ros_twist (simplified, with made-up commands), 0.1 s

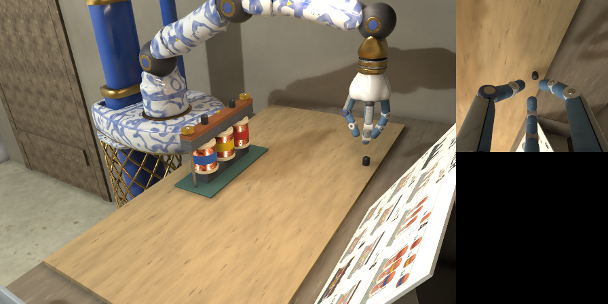R 666 129 93, -1 -1 -100, 100 -1 -1, 28, tips 0 -22 146, 19 11 147, -19 11 147. Base. Camera 1045 -655 498, -66 60 -46, 70 71 -9

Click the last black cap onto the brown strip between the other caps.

twist: {linear: {x: 0.009, y: 0.004, z: -0.051}, angular: {x: 0.00, y: 0.00, z: 0.00}}
gripper: {position: 0.027}
thumb: {thumb_x: 0.000, thumb_y: 0.000, thumb_z: 0.000}
index: {index_x: 0.000, index_y: 0.000, index_z: 0.000}
middle: {middle_x: 0.000, middle_y: 0.000, middle_z: 0.000}
cmd_vel: {linear: {x: 0.000, y: 0.000}, angular: {z: 0.00}}
